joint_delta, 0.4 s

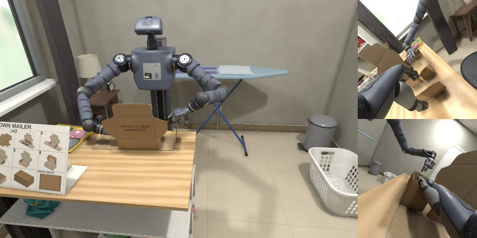R joints 53 42 -74 74 142 -61 -90, 498 -100 13, -15 54 -83, 2 84 54, 30, tips 56 104 75, 26 143 97, 4 153 102, -17 145 98, -40 123 85. L joints 43 50 -35 94 106 -82 -61, 495 218 117, 0 -21 -98, 0 98 -21, 65, tips 15 -4 125, 23 -85 125, 6 -85 125, -10 -40 66, -22 -39 59. Torso joints 621. Base. Camera 1597 385 745, -87 -13 -47, -12 99 -3

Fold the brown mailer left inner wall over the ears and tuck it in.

R489498500495497503483504t504496504i500500500m500500500r500500500l500501500 L496495497494495503494476t500485499i500512500m500512500r500500500l500500500 B500500500
